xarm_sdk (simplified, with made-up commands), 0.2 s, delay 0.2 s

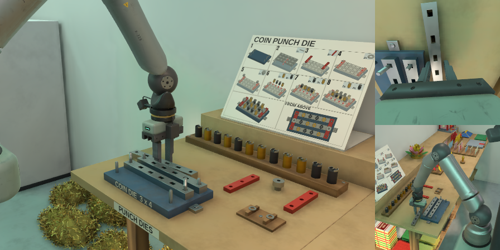R 482 -152 16, 0 0 -100, 100 9 0, 32. Base. Camera -116 -861 405, 67 69 -29, 72 -69 1
arm.set_servo_cartesian([481.7, -152.5, 16.1, 180.0, 0.0, 95.0])
arm.set_gripper_position(245)
base.move(0.0, 0.0, 0.0)

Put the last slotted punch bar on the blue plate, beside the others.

arm.set_servo_cartesian([481.2, -152.5, 15.8, 180.0, -0.1, 95.0])
arm.set_gripper_position(0)
